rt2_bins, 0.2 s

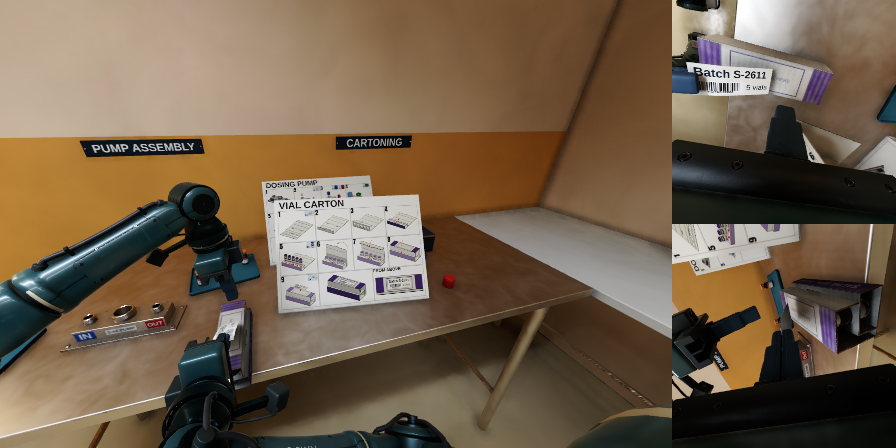R 432 77 112, 94 2 -33, -33 0 -94, 0. L 539 69 131, 1 -10 -99, 100 2 1, 0. Base. Camera 117 -28 460, 87 -28 -41, -31 -95 0

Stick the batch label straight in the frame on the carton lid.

0 145 131 123 128 128 125 255 128 129 126 128 128 128 255 128 128 128
